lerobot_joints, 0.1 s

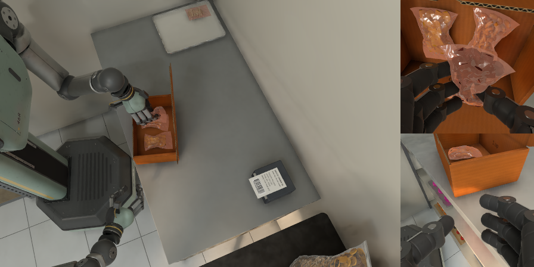R joints -23 53 16 115 -64 21 116, 398 -243 841, 29 85 -43, 95 -30 4, 30, tips 0 -24 144, 23 23 146, 0 23 146, -23 23 146. L joints 12 -5 -27 124 -8 -115 -55, 485 30 884, 37 -10 -92, 1 99 -10, 14, tips 0 17 145, 23 -21 146, 0 -15 147, -23 -12 146. Torso joints 678. Base. Camera 617 -489 1929, 4 37 -93, 99 -11 0
{"right_j1.pos": -22.9, "right_j2.pos": 52.7, "right_j3.pos": 15.8, "right_j4.pos": 115.3, "right_j5.pos": -63.9, "right_j6.pos": 21.5, "right_j7.pos": 115.9, "right_grip.pos": 24, "right_thumb_x.pos": 0.0, "right_thumb_y.pos": -24.1, "right_thumb_z.pos": 144.2, "right_index_x.pos": 23.0, "right_index_y.pos": 22.6, "right_index_z.pos": 146.4, "right_middle_x.pos": 0.0, "right_middle_y.pos": 23.4, "right_middle_z.pos": 146.2, "right_ring_x.pos": -23.0, "right_ring_y.pos": 23.1, "right_ring_z.pos": 146.3, "left_j1.pos": 11.8, "left_j2.pos": -4.6, "left_j3.pos": -27.2, "left_j4.pos": 124.4, "left_j5.pos": -7.9, "left_j6.pos": -115.0, "left_j7.pos": -55.1, "left_grip.pos": 11, "left_thumb_x.pos": 0.0, "left_thumb_y.pos": 17.3, "left_thumb_z.pos": 145.2, "left_index_x.pos": 23.0, "left_index_y.pos": -21.3, "left_index_z.pos": 146.5, "left_middle_x.pos": 0.0, "left_middle_y.pos": -14.6, "left_middle_z.pos": 146.8, "left_ring_x.pos": -23.0, "left_ring_y.pos": -11.9, "left_ring_z.pos": 146.0, "t1.pos": 677.5, "forward.pos": 0.0, "left.pos": 0.0, "turn_left.pos": 0.0}

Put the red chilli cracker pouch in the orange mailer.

{"right_j1.pos": -22.9, "right_j2.pos": 52.6, "right_j3.pos": 15.8, "right_j4.pos": 115.3, "right_j5.pos": -63.9, "right_j6.pos": 21.5, "right_j7.pos": 115.9, "right_grip.pos": 24, "right_thumb_x.pos": 0.0, "right_thumb_y.pos": -24.5, "right_thumb_z.pos": 144.4, "right_index_x.pos": 23.0, "right_index_y.pos": 22.5, "right_index_z.pos": 146.4, "right_middle_x.pos": 0.0, "right_middle_y.pos": 23.2, "right_middle_z.pos": 146.2, "right_ring_x.pos": -23.0, "right_ring_y.pos": 23.2, "right_ring_z.pos": 146.3, "left_j1.pos": 14.8, "left_j2.pos": -6.6, "left_j3.pos": -32.7, "left_j4.pos": 118.6, "left_j5.pos": -7.9, "left_j6.pos": -114.7, "left_j7.pos": -48.9, "left_grip.pos": 9, "left_thumb_x.pos": 0.0, "left_thumb_y.pos": 15.6, "left_thumb_z.pos": 144.7, "left_index_x.pos": 23.0, "left_index_y.pos": -20.3, "left_index_z.pos": 146.0, "left_middle_x.pos": 0.0, "left_middle_y.pos": -12.9, "left_middle_z.pos": 146.4, "left_ring_x.pos": -23.0, "left_ring_y.pos": -12.2, "left_ring_z.pos": 145.9, "t1.pos": 677.5, "forward.pos": 0.0, "left.pos": 0.0, "turn_left.pos": 0.0}
